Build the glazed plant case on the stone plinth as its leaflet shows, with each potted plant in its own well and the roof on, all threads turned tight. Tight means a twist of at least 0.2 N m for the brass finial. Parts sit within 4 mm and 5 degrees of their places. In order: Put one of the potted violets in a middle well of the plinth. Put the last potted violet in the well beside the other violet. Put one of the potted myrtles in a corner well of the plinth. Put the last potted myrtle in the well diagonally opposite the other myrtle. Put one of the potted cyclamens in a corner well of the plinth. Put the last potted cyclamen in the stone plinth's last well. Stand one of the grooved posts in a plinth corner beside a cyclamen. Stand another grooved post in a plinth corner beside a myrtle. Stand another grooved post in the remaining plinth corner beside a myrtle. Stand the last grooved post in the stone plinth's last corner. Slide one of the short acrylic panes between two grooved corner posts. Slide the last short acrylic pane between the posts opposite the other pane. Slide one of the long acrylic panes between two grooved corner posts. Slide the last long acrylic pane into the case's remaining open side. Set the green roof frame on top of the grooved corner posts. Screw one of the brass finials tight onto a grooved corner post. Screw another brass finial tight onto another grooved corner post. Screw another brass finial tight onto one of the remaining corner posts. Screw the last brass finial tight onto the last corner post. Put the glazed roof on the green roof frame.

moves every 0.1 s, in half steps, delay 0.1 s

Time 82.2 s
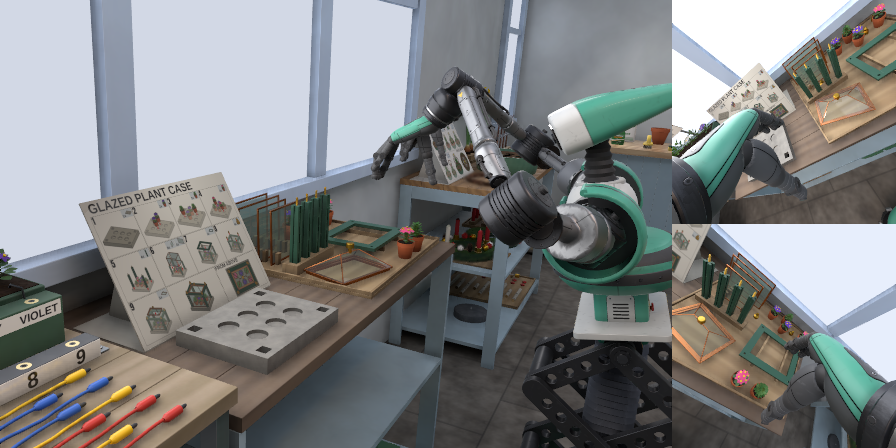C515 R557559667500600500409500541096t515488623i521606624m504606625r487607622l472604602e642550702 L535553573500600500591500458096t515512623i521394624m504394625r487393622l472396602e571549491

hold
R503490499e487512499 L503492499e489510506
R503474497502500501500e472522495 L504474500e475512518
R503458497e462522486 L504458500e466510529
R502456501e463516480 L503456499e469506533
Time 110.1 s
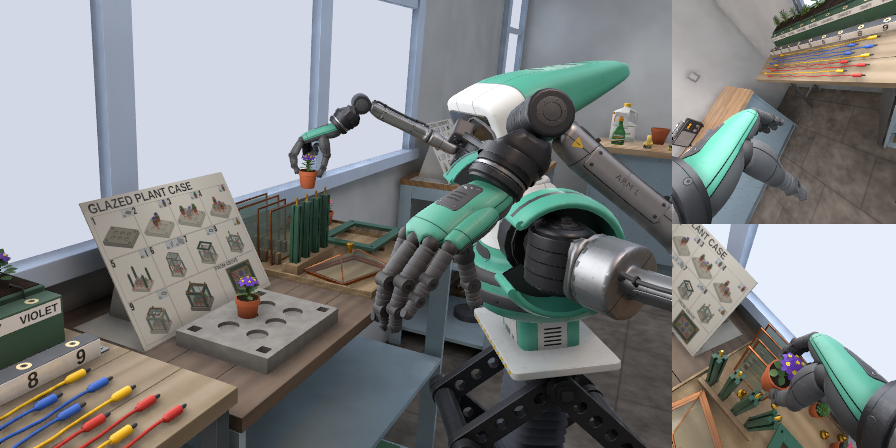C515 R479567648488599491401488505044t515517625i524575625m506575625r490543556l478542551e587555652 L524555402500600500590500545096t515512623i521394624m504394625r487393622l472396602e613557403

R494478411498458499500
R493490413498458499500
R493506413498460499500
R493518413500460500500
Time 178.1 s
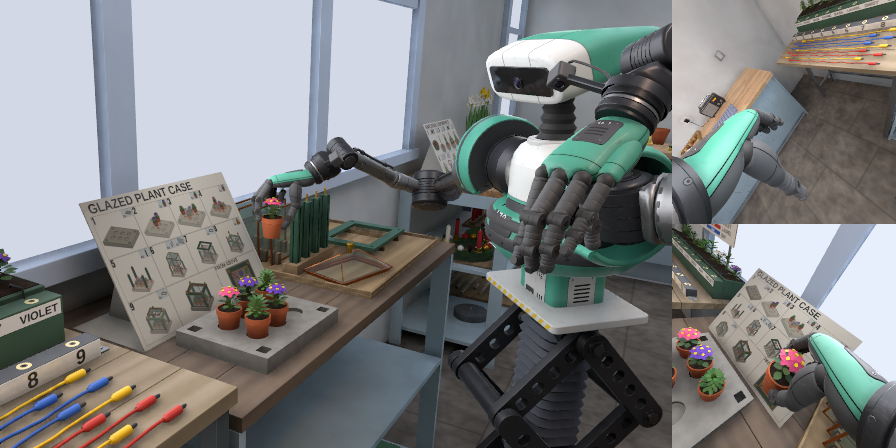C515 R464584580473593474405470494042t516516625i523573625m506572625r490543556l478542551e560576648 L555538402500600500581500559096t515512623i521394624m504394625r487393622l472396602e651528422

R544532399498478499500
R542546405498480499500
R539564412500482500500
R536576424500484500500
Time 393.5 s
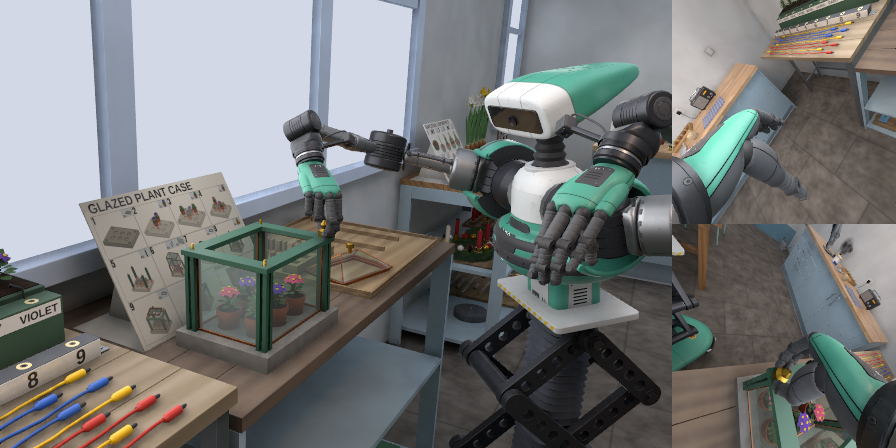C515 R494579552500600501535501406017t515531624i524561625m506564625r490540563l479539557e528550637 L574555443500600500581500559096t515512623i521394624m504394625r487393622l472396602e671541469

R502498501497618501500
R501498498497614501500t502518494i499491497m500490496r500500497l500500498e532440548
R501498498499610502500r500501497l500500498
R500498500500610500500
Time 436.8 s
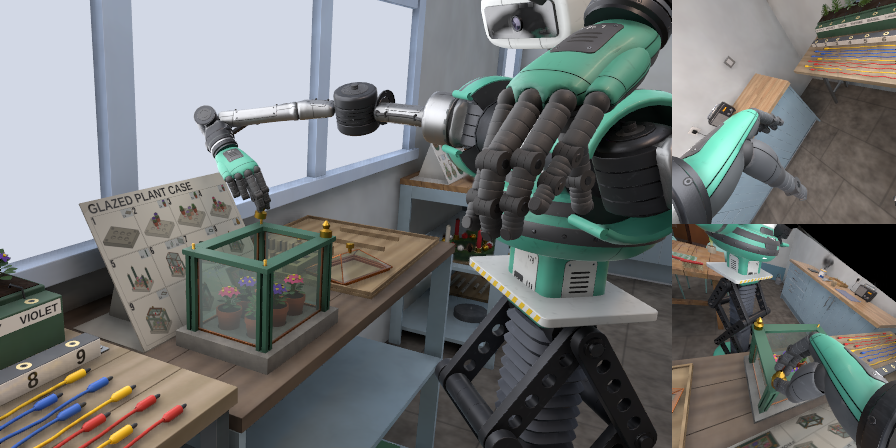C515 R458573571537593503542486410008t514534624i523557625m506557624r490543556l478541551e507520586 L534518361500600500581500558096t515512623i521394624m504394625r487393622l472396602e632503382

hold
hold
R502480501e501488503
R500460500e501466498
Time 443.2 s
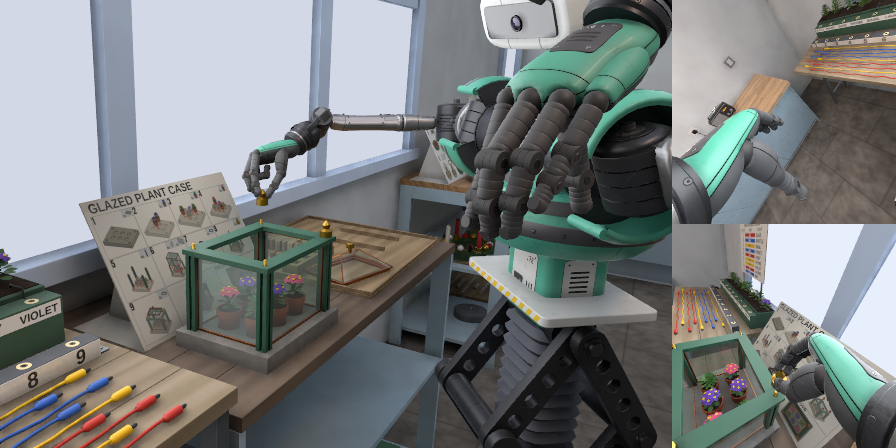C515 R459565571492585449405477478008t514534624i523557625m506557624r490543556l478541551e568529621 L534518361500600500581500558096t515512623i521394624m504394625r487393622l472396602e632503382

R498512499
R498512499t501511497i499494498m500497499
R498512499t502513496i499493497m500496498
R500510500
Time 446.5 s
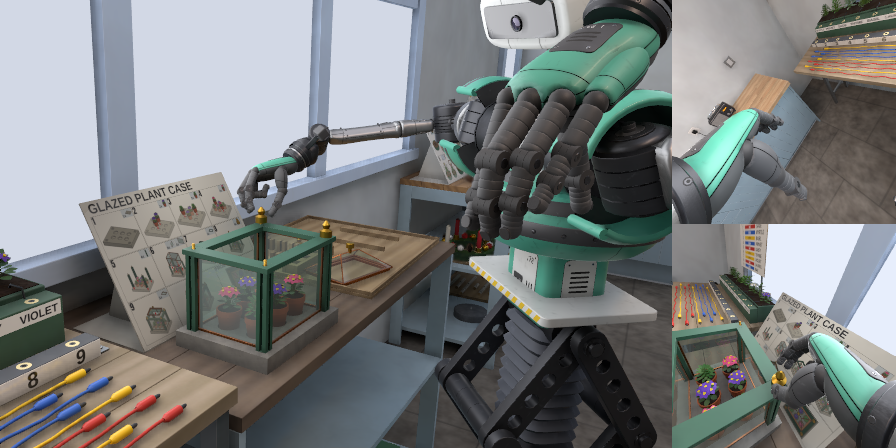C515 R458575571492585449405477478031t514524624i524570625m507570625r490541563l479539557e566529621 L534518361500600500581500558096t515512623i521394624m504394625r487393622l472396602e632503382

Rr500500502
hold
Rr500500502l500500501
hold
R501500498503502499500
R501502498507502499500
R501504498517502496500
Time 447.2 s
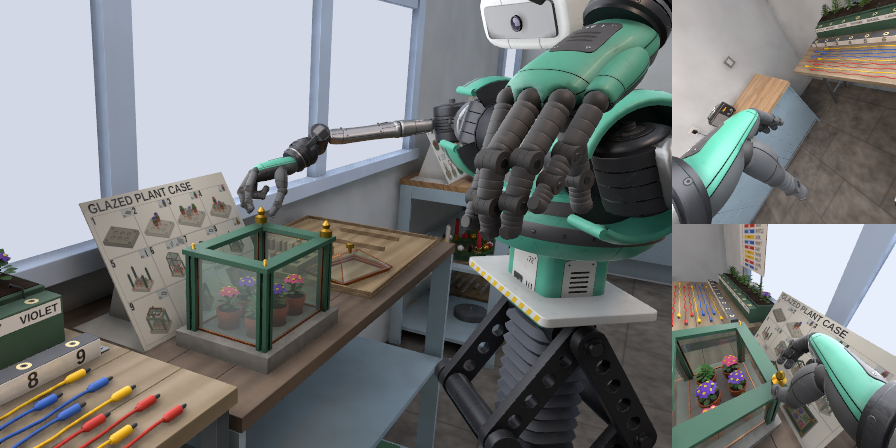C515 R458575571492586450405478478032t514523624i524570625m507570625r490541566l478539559e566528621 L534518361500600500581500558096t515512623i521394624m504394625r487393622l472396602e632503382

R500504496526502496500
R499504493531502493500
R499504493535504493500
R499506493538504492500
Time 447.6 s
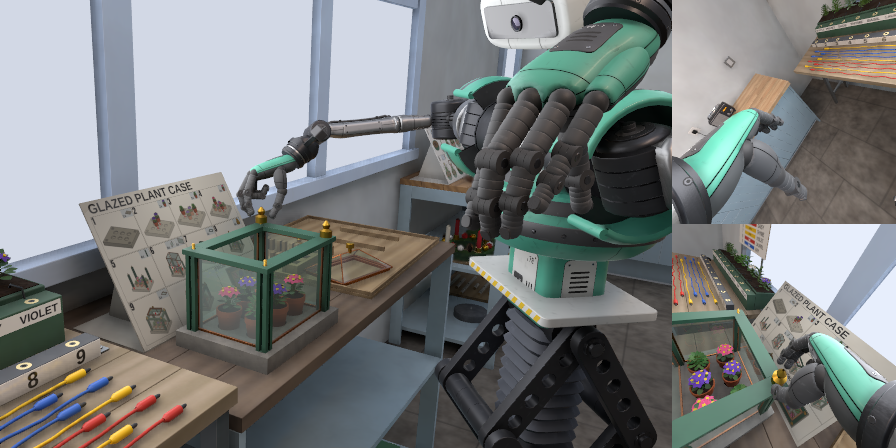C515 R458576571494594465404485476032t514523624i524570625m507570625r490541566l478540559e565526621 L534518361500600500581500558096t515512623i521394624m504394625r487393622l472396602e632503382

R499508493540504493500
R496506494537504494500
R497504497533504494500
R497502497523502497500
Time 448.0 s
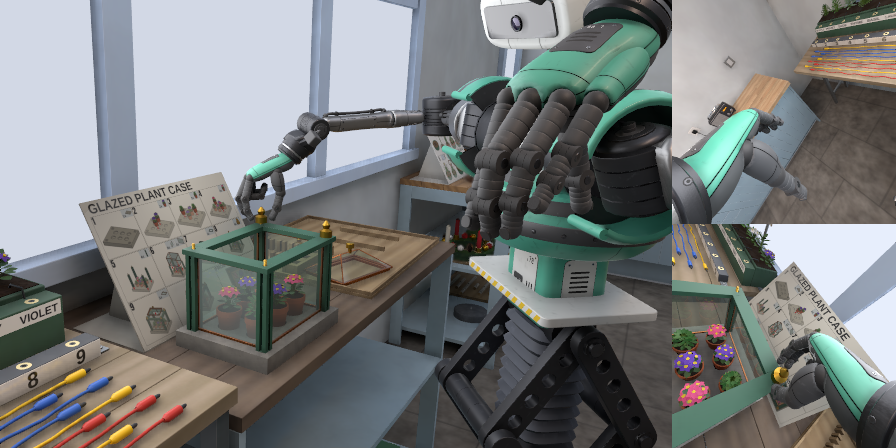C515 R458578570498600490403496477032t514523624i524570625m507570625r490541566l478540559e559525620 L534518361500600500581500558096t515512623i521394624m504394625r487393622l472396602e632503382

R499504497514502497500
R501502498509500499500
hold
hold
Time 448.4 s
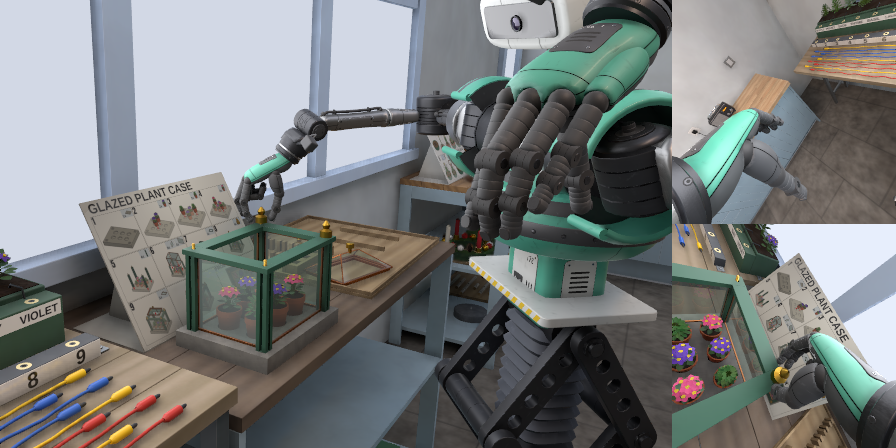C515 R458578570500600500403500478032t514523624i524570625m507570625r490541566l478540559e555524619 L534518361500600500581500558096t515512623i521394624m504394625r487393622l472396602e632503382

hold
R500500500500502500500t501505500i500495500m500496500
R500500500501506498500
R500500500501510498500t500504500i500495500m500496500
R500500500500518500500t500504500i500495500m500496500
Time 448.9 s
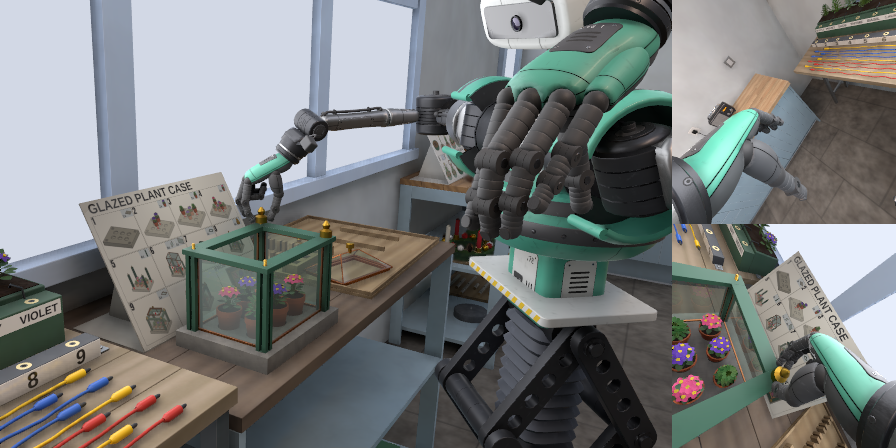C515 R458578570500600501402501480024t515527624i524566625m507567625r490541566l478540559e555524619 L534518361500600500581500558096t515512623i521394624m504394625r487393622l472396602e632503382

R500500500500536500500t500499500m500496500
R501500498500554500500t500503499i500498499m500499499
R499500497500582500500t501511497i499496498m499497498r500500498l501500499
R498500499500608500500t502519494i499493497m499494497r500500497l501500497
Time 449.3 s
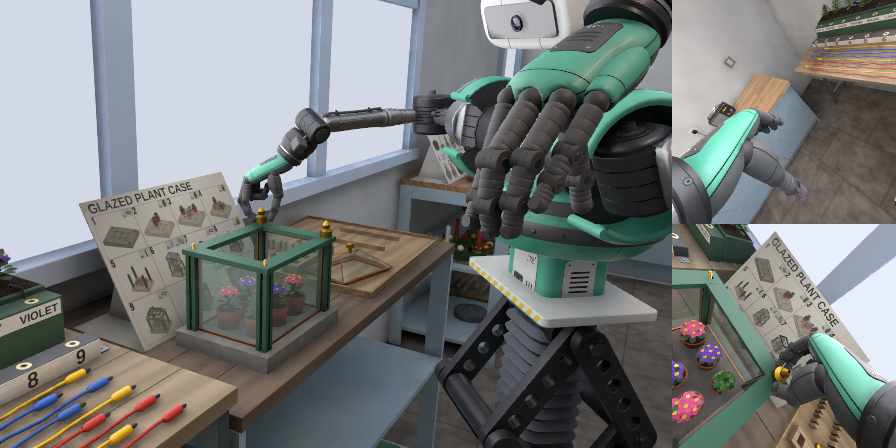C515 R458579570501600500400501508021t514528624i524563625m507564624r490541566l478540559e553524619 L534518361500600500581500558096t515512623i521394624m504394625r487393622l472396602e632503382

R498500499500624500500t503519494i499492497m499493497
R498498499502626501500i499492498m500491497r500500497l501500497e392488453
R498498499503626499500r500500497
R499498502503618499500r500500497l500500498
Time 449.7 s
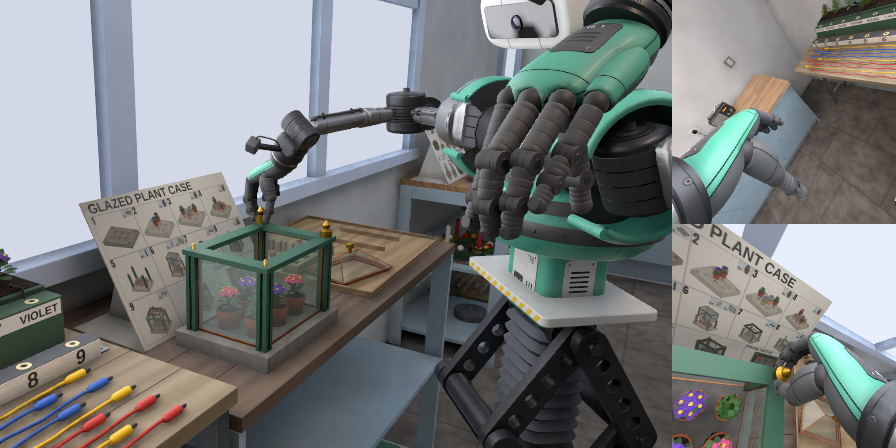C515 R458579570500600499439501579017t514531623i524562625m506564624r490541562l479540556e537523613 L534518361500600500581500558096t515512623i521394624m504394625r487393622l472396602e632503382

R500498500503578499500r500500497l500500498
R501498498501534498500
R502498501t503514496i498494498m500493497r500501497l500501498
Rt502511497i499496499m500494498l500501498
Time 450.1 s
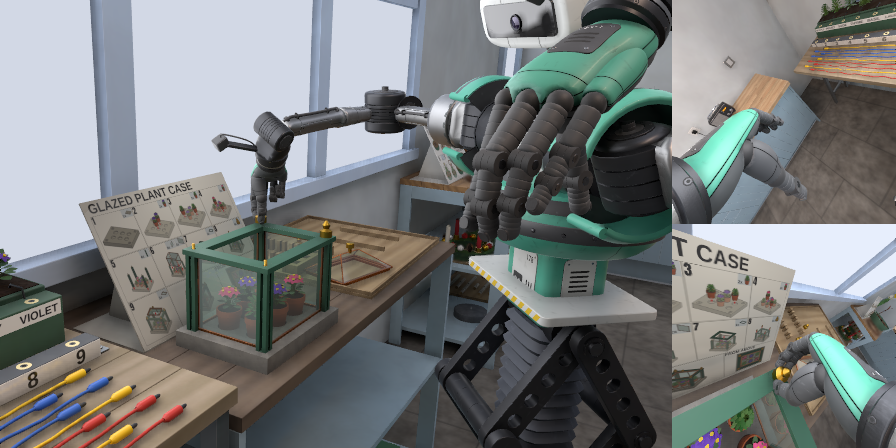C515 R458579570500600500480500598017t514531623i524562625m506564624r491540559l479540553e524522605 L533518361500600500581500558096t515512623i521394624m504394625r487393622l472396602e632503382

hold
Rr499501498l500501499
Rt501509498i499496499m499496498r499501499
R500498500500498500500t500503499i500499499m500498499r500500501
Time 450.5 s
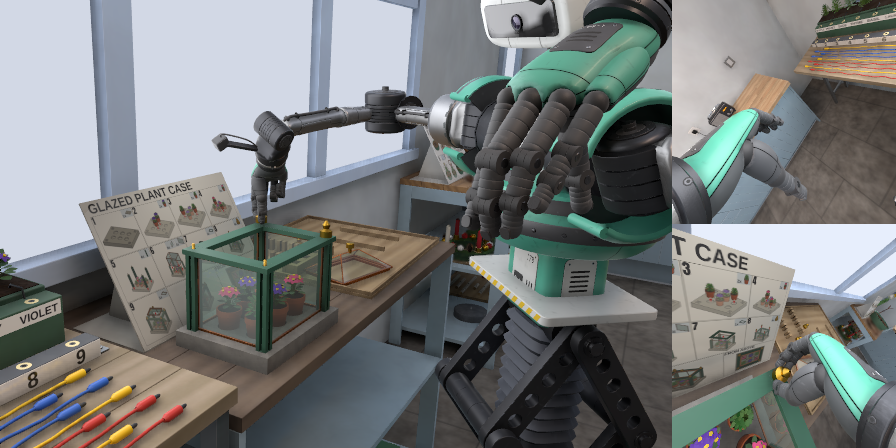C515 R458579570500600500480500598018t515530624i524562625m507564625r490542557l478541551e524522605 L534518361500600500581500558096t515512623i521394624m504394625r487393622l472396602e632503382

R500498500500494500500t500499500i500501500m500501500l500499501
R500496500500482500500t500499500i500501500
R500494500500464500500t500499500i500502500m500502500
R502496501500432500500t500498500i500503500m500502500
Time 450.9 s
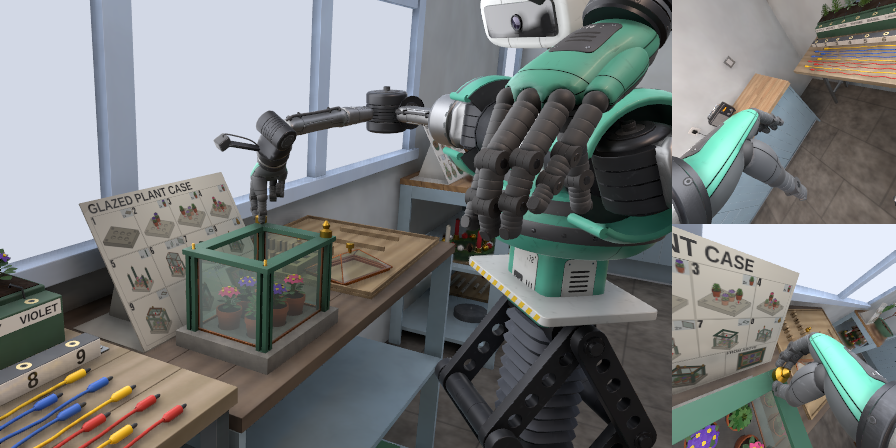C515 R458578570501600500472500596021t515528624i524564625m506565625r490541558l478540552e525522606 L534518361500600500581500558096t515512623i521394624m504394625r487393622l472396602e632503382

R502496501500404500500t500496500i500506500m500505500r500499501l501500501
R502498501500388500500t500496500r500500502l501499504
R502498501500384500500m500502500r500500502
R502500501498382499500r500501504
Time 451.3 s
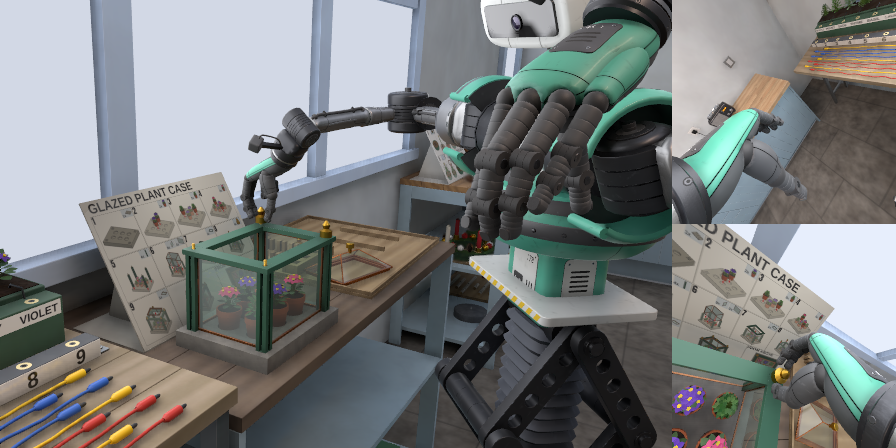C515 R458578570501600500419501559030t515524624i524569625m506570625r490541560l479540555e538523614 L534518361500600500581500558096t515512623i521394624m504394625r487393622l472396602e632503382

R502500501497384501500r500500504l500500502
R499500502497392501500e560506516
R499500502497398501500r499500502l500500502
R497500501497402501500r499500502l500500502
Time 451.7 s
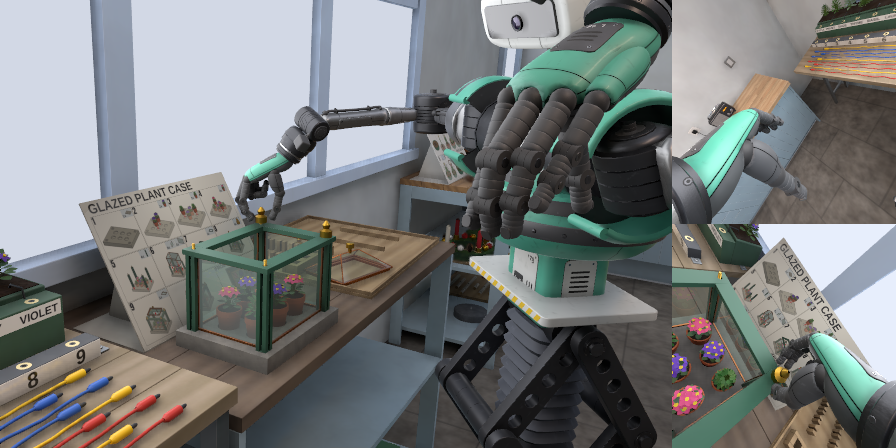C515 R458578570501600501401502486031t515524624i524570625m506570625r490541564l479539557e553523619 L534518361500600500581500558096t515512623i521394624m504394625r487393622l472396602e632503382

R497498501497404501500
R499498502497402501500r500499501
R500498500497396501500
R500500500496392498500e432494480
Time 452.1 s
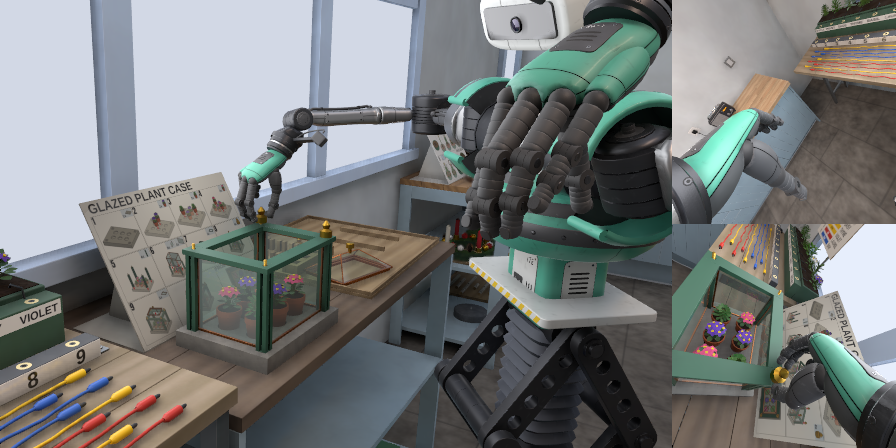C515 R458578571500600501431501427031t515524624i524570625m506570625r490541565l478539559e552524619 L534518361500600500581500558096t515512623i521394624m504394625r487393622l472396602e631503382

R499500497497388497500
R499498497498384499500e403486457 Le501494503
R499502497498382499500
R498498499500384500500
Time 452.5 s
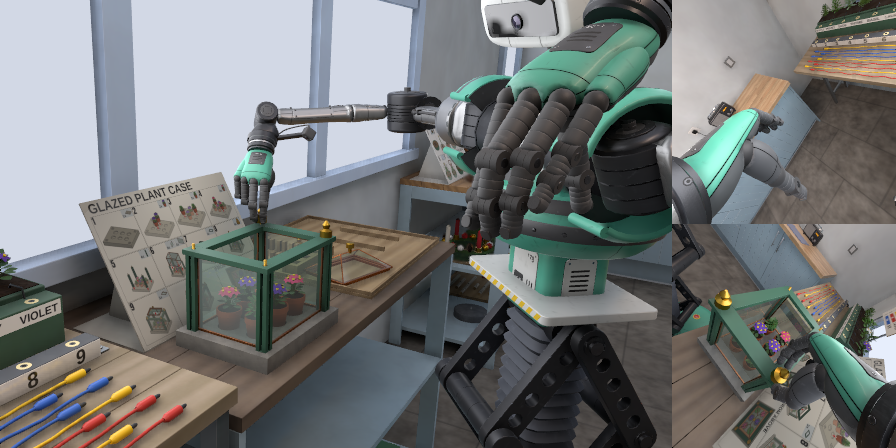C515 R458578570499600500502500400031t515524624i524570625m506570625r490540566l478539559e537523613 L534518361500600500581500558096t515512623i521394624m504394625r487393622l472396602e632502382

R501504498502384496500
R501504498502394496500
R501504498502432496500e448498454
R500500500501472498500
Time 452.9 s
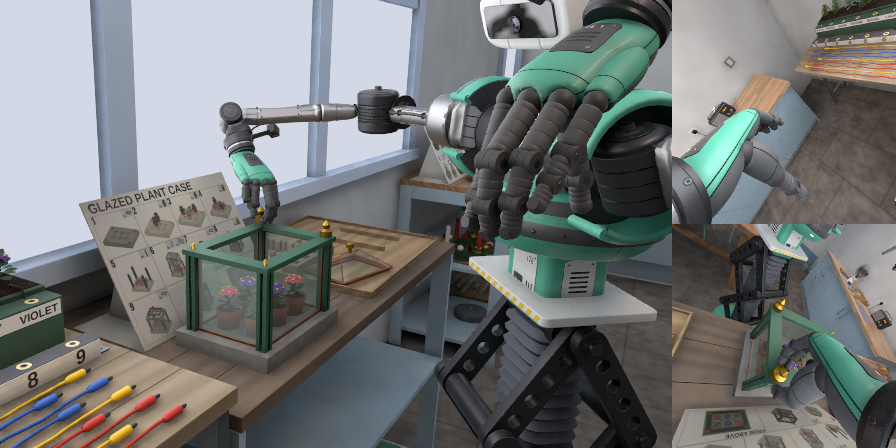C515 R458578570500600499570500428031t515524624i524570625m506570625r490540566l478539559e520522602 L534518361500600500581500558096t515512623i521394624m504394625r487393622l472396602e632502382

hold
R502498501
hold
Rt500504500i500496500m500496500
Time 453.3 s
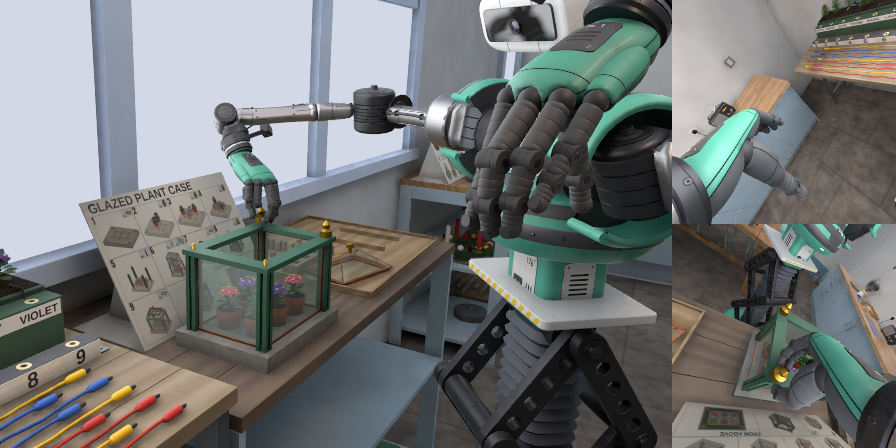C515 R458579570500600500574500432031t515524624i524570625m506570625r490540566l478539559e517522599 L534518361500600500581500558096t515512623i521394624m504394625r487393622l472396602e631503382

R500500500500504500500
R500500500500508500500i500496500m500496500
R502500501500514500500t500503500i500496500m500496500
R502498501500528500500t500503500i500496500m500496500
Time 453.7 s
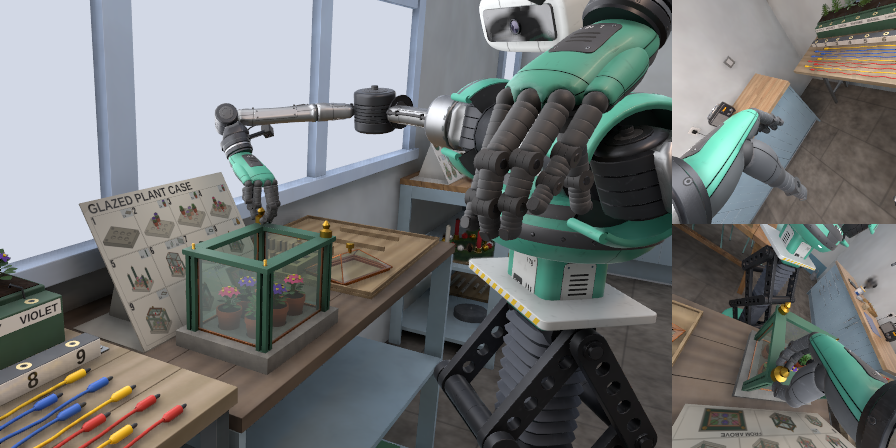C515 R458579570500600500571500430023t515527624i524565625m506565625r490540566l478539559e518522600 L534518361500600500581500558096t515512623i521394624m504394625r487393622l472396602e631503382

R502498501500546500500t500503500
R500500500500572500500t501504499i499498499m500499499e548496542
R499500502502600501500t502511497i499495498m500497498r500500498l501500498
R501500503500618500500t503518494i498492497m499493497r500500497
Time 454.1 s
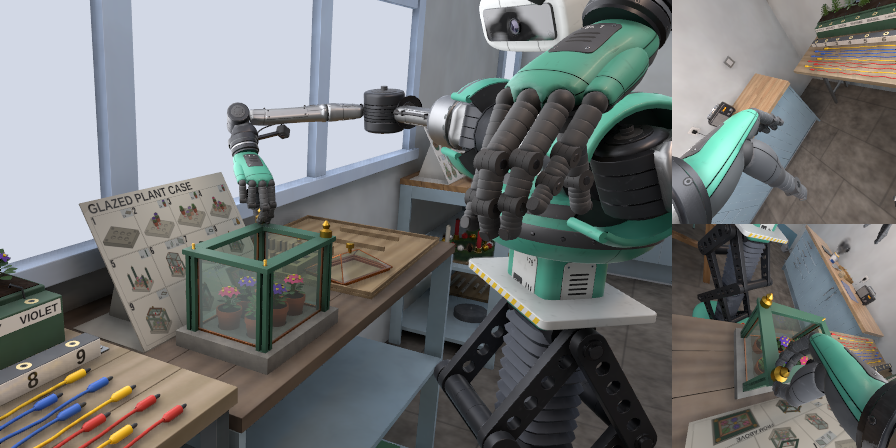C515 R458579570500600501540500408019t514529624i524564625m506563624r490540565l478539559e524522605 L534518361500600500581500558096t515512623i521394624m504394625r487393622l472396602e631503382

R504500502499626502500r500500497l501500497
R504498502499622502500t503517495i498490498m500493498r500500497
R503498499499616502500i499490497r500500497l501500498
R501498498499610502500r500500497l500500498
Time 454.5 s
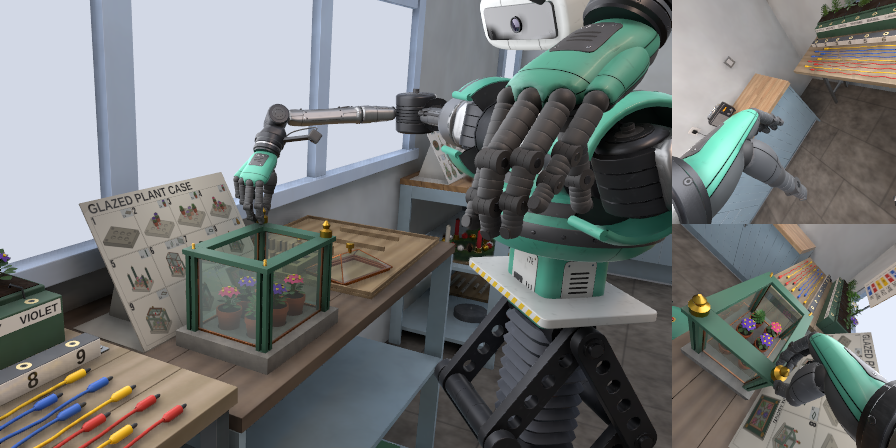C515 R458579571501600501459501409017t514531623i523563625m506561624r490540562l479539556e543523616 L534518361500600500581500558096t515512623i521394624m504394625r487393622l472396602e632503382

R501498498501604503500r500501497l500500498
R500498500501600503500
R500498500501598503500r500501497l500501498
R499500497499596502500
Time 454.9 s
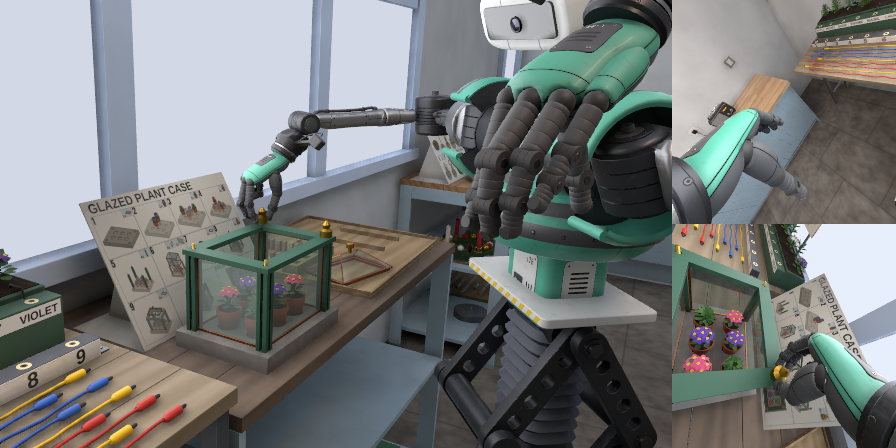C515 R458579571501600500409501458016t514531624i524563625m507561624r490541559l479540553e555524619 L534518361500600500581500558096t515512623i521394624m504394625r487393622l472396602e632503382

R499498497502598501500
R499498497502610501500t504517494r500501499l500501499
R498498499502620501500
R496498498502626501500e398488464
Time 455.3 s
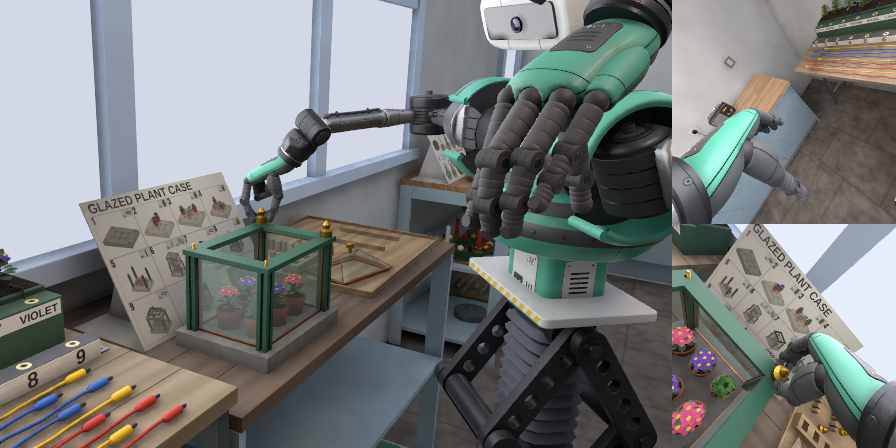C515 R459579570501600499404501528016t514531624i524563625m507561624r490542556l478541551e551524618 L534518361500600500581500558096t515512623i521394624m504394625r487393622l472396602e632503382

R496498498503626499500 Le501502498
R496498498504628500500e388484440
R498500499504616500500
R498496499503574499500
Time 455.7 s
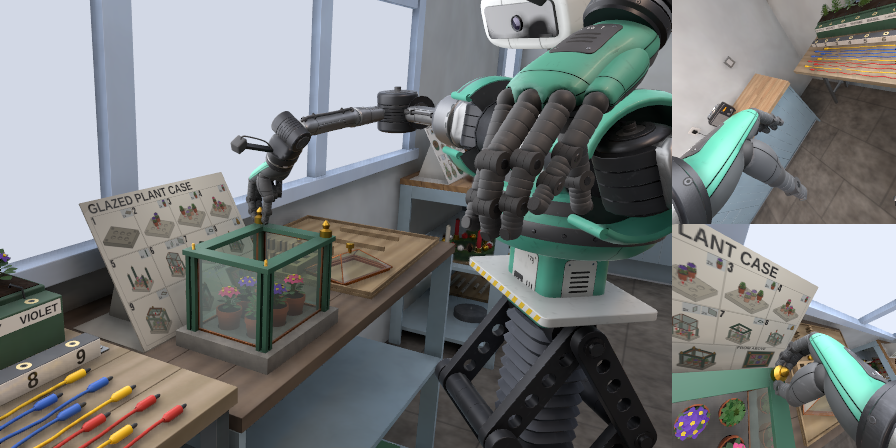C515 R458579570500600499459501591016t514530623i524563625m507561624r490542556l478541551e531522610 L534518361500600500581500558096t515512623i521394624m504394625r487393622l472396602e632503382

R498498499503530499500t505518495r500501499
hold
hold
Rt505517495
